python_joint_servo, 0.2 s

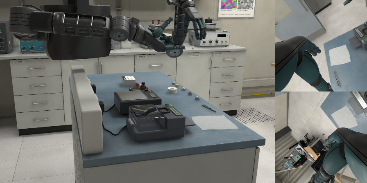R joints 100 13 -99 83 -36 14 -61, 565 236 389, 2 94 35, 28 33 -90, 72, tips 15 -12 123, 15 105 124, 6 44 74, -10 40 66. L joints 0 64 49 129 79 -110 18, 358 458 353, 0 0 -100, -100 0 0, 96, tips 15 12 123, 21 -106 124, 4 -106 125, -13 -107 122. Torso joints 412. Base. Camera 1574 -416 494, -87 42 -27, 43 90 0
right.servo_j([1.749, 0.231, -1.726, 1.444, -0.620, 0.253, -1.068])
right.gripper.move(0.072)
right.move_thumb(0.015, -0.012, 0.123)
right.move_index(0.015, 0.105, 0.124)
right.move_middle(0.006, 0.044, 0.074)
right.move_ring(-0.010, 0.040, 0.066)
left.servo_j([0.006, 1.111, 0.852, 2.244, 1.372, -1.914, 0.321])
left.gripper.move(0.096)
left.move_thumb(0.015, 0.012, 0.123)
left.move_index(0.021, -0.106, 0.124)
left.move_middle(0.004, -0.106, 0.125)
left.move_ring(-0.013, -0.107, 0.122)
torso.move(0.412)
base.move(0.000, 0.000, 0.000)

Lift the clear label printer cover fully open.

right.servo_j([1.729, 0.243, -1.747, 1.475, -0.349, 0.013, -0.891])
right.move_index(0.016, 0.106, 0.124)
left.servo_j([0.004, 1.108, 0.852, 2.245, 1.370, -1.914, 0.320])
torso.move(0.413)
